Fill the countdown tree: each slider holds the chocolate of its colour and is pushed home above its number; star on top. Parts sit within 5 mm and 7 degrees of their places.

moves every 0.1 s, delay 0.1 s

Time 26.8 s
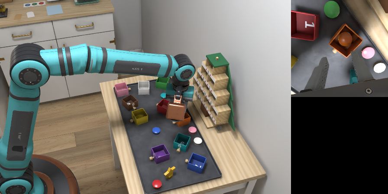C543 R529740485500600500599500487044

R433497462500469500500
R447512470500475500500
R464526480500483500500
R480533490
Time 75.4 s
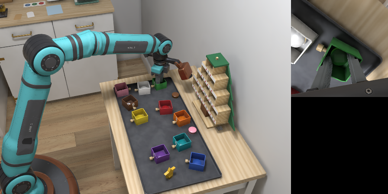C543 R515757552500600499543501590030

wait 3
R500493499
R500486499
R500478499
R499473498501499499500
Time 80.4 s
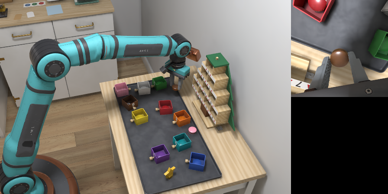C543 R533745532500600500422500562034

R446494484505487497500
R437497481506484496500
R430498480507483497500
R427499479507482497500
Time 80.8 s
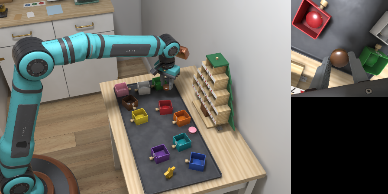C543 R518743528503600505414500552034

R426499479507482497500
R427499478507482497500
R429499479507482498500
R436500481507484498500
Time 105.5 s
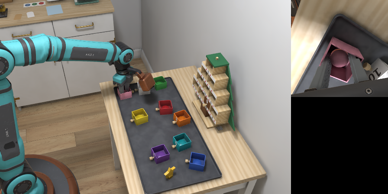C543 R474757533500600500550500587034

R519499477500479500500
R512498485500468500500
R506498492500457500500
R502498496500446500500
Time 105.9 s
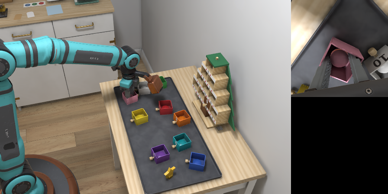C543 R479757526500600500529500596034

R500499498500439500500
R499499499500434500500
R499499499501432500500
R499499499501431500500
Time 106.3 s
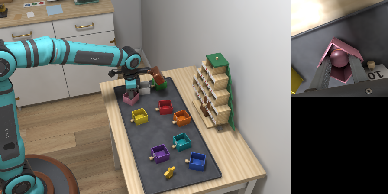C543 R480757526500600499469501595034

R500498499501431500500
R500498499500430500500
R500498499500430500500
R499499499500430500500
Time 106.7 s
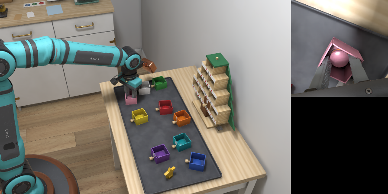C543 R480757526500600499414500552034

R499499499500430500500
R499499499500431500500
R499499499500432500500
R499498499500437501500
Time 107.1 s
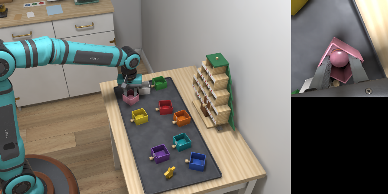C543 R480757526501600499401501483034

R499499499500445501500
R500498499500458501500
R500499499500469500504
R500499499500481500500
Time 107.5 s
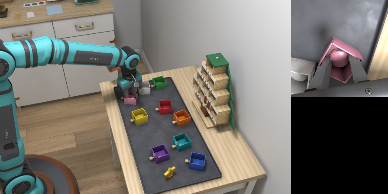C543 R480757525500600500425500434035

hold
hold
hold
hold
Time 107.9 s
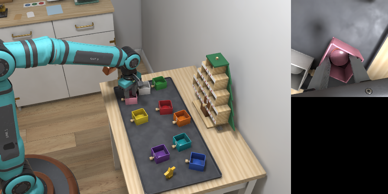C543 R480757526500600500434500425037

R499499499500500500494
hold
hold
hold
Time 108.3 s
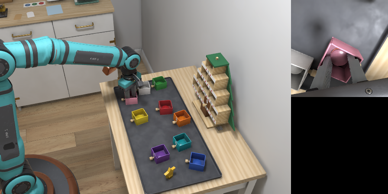C543 R480757525500600500434500425031

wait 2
R499493499
R499485499
R499469499
R500456498501502500500
R500453495502507502500
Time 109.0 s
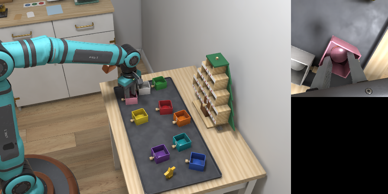C543 R479751525500600500434500425031

R500458490504515504493
R499471481507527506500
R500482474510537508500
R499490469514545508500
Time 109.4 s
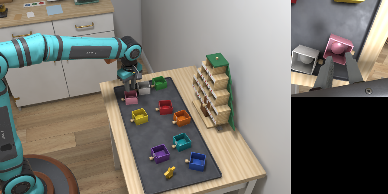C543 R480741522496600506420500441024

R500493466516550507500
R500495465518552505500
R500495465519553503500
R500495464519553501500
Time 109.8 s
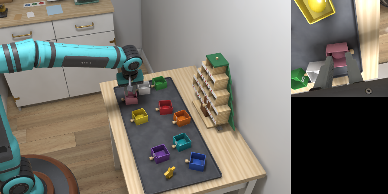C543 R480739512497597525401500488024

R500495464519553498500
R499496464518553495500
R499496465517553493500
R499496465516553490500
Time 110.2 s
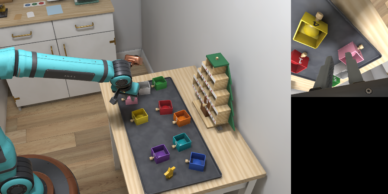C543 R480738502518590539409500542024

R500496465515552488500
R500498467513549487500
R500502470510544487500
R499515478507533489500
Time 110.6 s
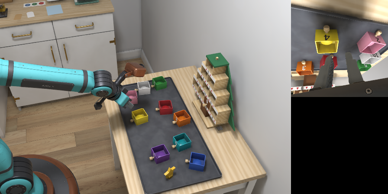C543 R480738492547581534442499581024

R499527486504521492500
R499532494502511495500
R499529497
R499519499
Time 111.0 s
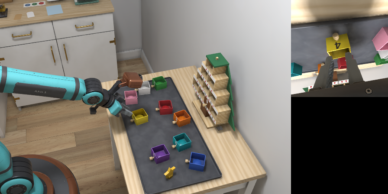C543 R480746488558577528458499591024

hold
hold
hold
hold
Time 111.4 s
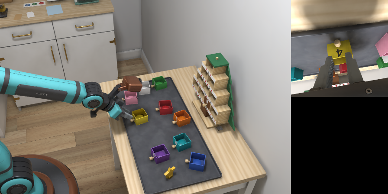C543 R480749488558576527458500591024

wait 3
R499499500
hold
hold
R502509501499500500500
R504518502
R507527503
R507529504
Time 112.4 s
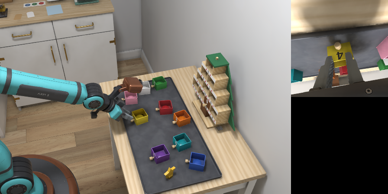C543 R481753489558577527458500591024

R506524503
R504516502
R502509501
hold
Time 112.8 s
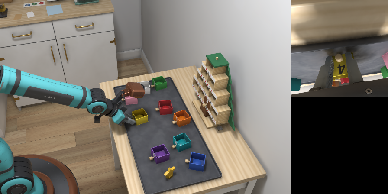C543 R483759489558577526458501591024

hold
R499500500500500500484
R499499500
hold
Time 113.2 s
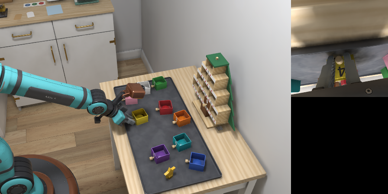C543 R483760490558577526458501591013

hold
R500498500
R504492498500500500495
R510485497500501500500
R523472493500502500500
R537463490500503500500
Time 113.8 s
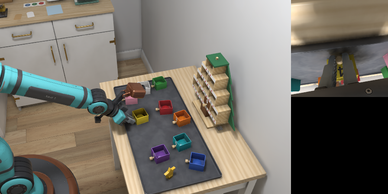C543 R484758489558577526458500591013

R551460486500504500500
R561464483500504500500
R567471481500505499500
R571478480500505499500
